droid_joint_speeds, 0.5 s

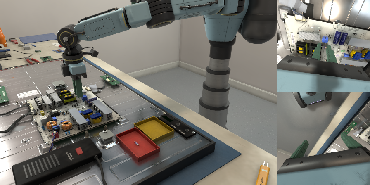R joints 105 -1 -85 76 -76 98 -101, 414 81 1103, 0 0 -100, 0 100 0, 110. L joints 89 45 -114 39 110 -74 34, 553 509 881, 1 -1 -100, -66 75 -2, 19. Torso joints 278. Camera 170 1226 1245, 19 -88 -43, -98 -20 -3

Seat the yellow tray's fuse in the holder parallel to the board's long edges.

[0.00, 0.00, 0.00, 0.00, 0.00, 0.00, 0.00, 0.00, -0.07, -0.02, 0.02, -0.05, 0.00, 0.04, -0.02, 0.86, 0.000]
